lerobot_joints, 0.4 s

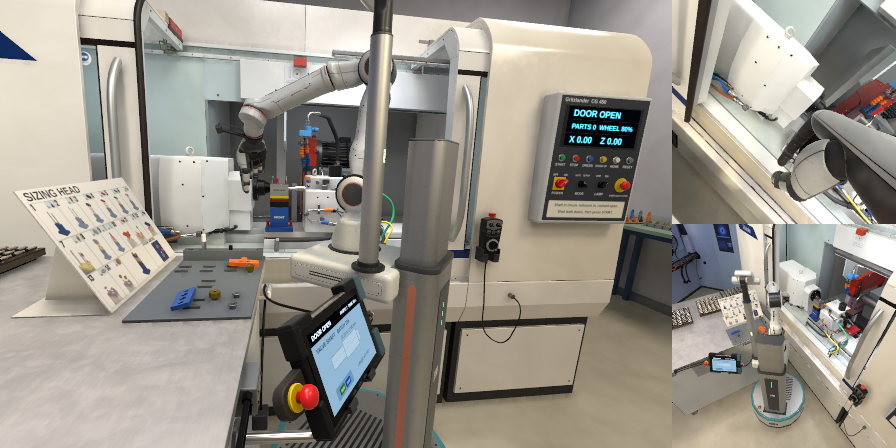R joints -15 -13 125 -57 59 60, 524 18 1150, 2 -2 -100, 77 -63 3, 1, tips 21 50 177, 23 83 178, 9 62 106, -14 57 94, -30 55 84. Torso joints 582. Base. Camera -393 911 1273, 49 -85 -20, -86 -51 4
{"j1.pos": -14.7, "j2.pos": -13.0, "j3.pos": 125.1, "j4.pos": -56.7, "j5.pos": 59.3, "j6.pos": 59.9, "grip.pos": 1, "thumb_x.pos": 21.0, "thumb_y.pos": 49.7, "thumb_z.pos": 176.7, "index_x.pos": 22.5, "index_y.pos": 82.8, "index_z.pos": 178.1, "middle_x.pos": 9.0, "middle_y.pos": 61.8, "middle_z.pos": 105.8, "ring_x.pos": -13.7, "ring_y.pos": 57.2, "ring_z.pos": 93.7, "little_x.pos": -30.3, "little_y.pos": 55.5, "little_z.pos": 84.4, "t1.pos": 582.4, "forward.pos": 0.0, "left.pos": 0.0, "turn_left.pos": 0.0}

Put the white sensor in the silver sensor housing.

{"j1.pos": -29.9, "j2.pos": -11.0, "j3.pos": 126.9, "j4.pos": -57.4, "j5.pos": 58.5, "j6.pos": 66.0, "grip.pos": 1, "thumb_x.pos": 21.0, "thumb_y.pos": 49.6, "thumb_z.pos": 176.8, "index_x.pos": 22.2, "index_y.pos": 82.9, "index_z.pos": 178.3, "middle_x.pos": 8.7, "middle_y.pos": 61.7, "middle_z.pos": 105.5, "ring_x.pos": -14.3, "ring_y.pos": 57.2, "ring_z.pos": 93.8, "little_x.pos": -29.7, "little_y.pos": 55.5, "little_z.pos": 84.6, "t1.pos": 582.4, "forward.pos": 0.0, "left.pos": 0.0, "turn_left.pos": 0.0}
